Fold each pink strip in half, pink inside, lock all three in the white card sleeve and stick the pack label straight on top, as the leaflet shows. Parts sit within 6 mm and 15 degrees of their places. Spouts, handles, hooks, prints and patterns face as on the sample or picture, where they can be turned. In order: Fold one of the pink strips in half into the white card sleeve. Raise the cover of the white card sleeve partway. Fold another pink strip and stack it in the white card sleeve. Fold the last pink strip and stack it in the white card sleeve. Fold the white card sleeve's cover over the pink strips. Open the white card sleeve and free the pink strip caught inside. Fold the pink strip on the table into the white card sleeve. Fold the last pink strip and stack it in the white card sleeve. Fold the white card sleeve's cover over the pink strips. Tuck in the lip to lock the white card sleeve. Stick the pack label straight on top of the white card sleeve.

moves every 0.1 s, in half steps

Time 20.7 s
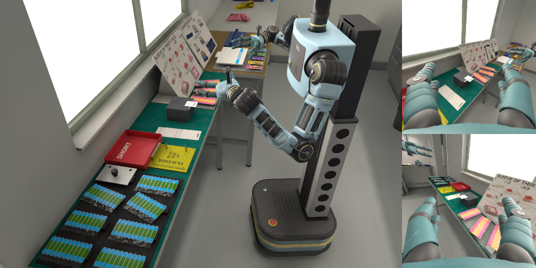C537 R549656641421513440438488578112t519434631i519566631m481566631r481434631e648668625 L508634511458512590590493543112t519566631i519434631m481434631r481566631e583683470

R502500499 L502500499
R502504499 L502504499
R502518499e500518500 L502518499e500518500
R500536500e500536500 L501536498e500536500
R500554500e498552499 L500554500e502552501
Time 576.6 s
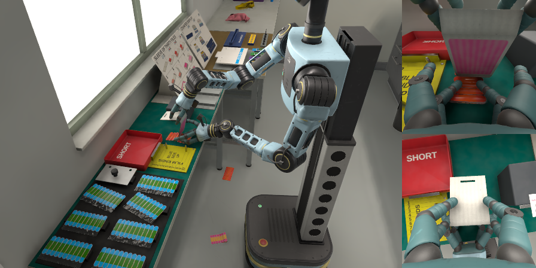C537 R467687537457588518537500593043t518473631i519532633m481540632r481464631e543665577 L472711533409530529530500595112t519582623i519434631m481479632r481522631e573686461

R504500507493500504500
R505498512490500505500
R504498514488500505500
R506498514489500503500i500494499m500495500r500513499e513508527
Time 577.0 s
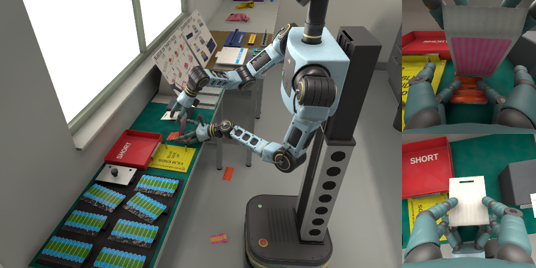C537 R468687538454588513537506593041t518473631i519530633m481538632r481461631e544667579 L472711533409530529530500595112t519582623i519434631m481477632r481523632e573686461

R506498514489500503500
Rm500496499
R504500507495500503500i500495499m500496499
Rm500495499 Lm500509497r500498500
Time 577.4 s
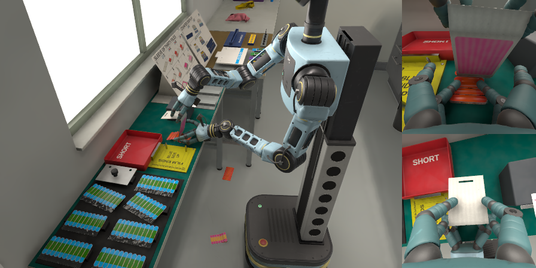C537 R468687539453588510537510592040t518473631i519530633m481538632r481460631e546668582 L472711533409530529531500595112t519582623i519434631m481476633r481523631e573686460

Lm500514495
Lm500515495r500496500
Lr500496500
Lm500508498
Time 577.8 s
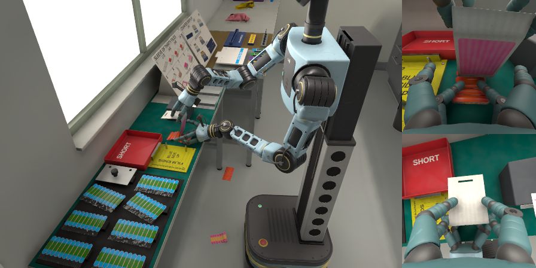C537 R469687540453588509537510592040t518473631i519530633m481539631r481460631e546668583 L472711533409530529530500595112t519582623i519434631m481486629r481523632e573686460

Lm500504499r500497500
hold
hold
R503498505496500501500
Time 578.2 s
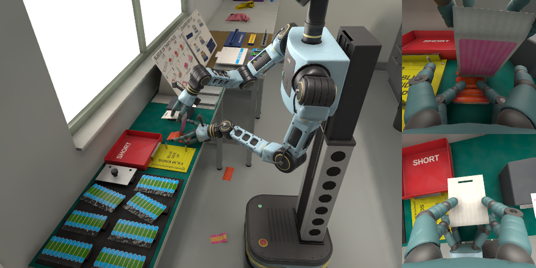C537 R469687540453588509537510592040t518473631i519530633m481539631r481460631e546668583 L472711533409530529530499595112t519582623i519434631m481487629r481522632e573686460

R503498509493500502500
R504498514489500503500
R506498514488500505500
R505500516488500505500
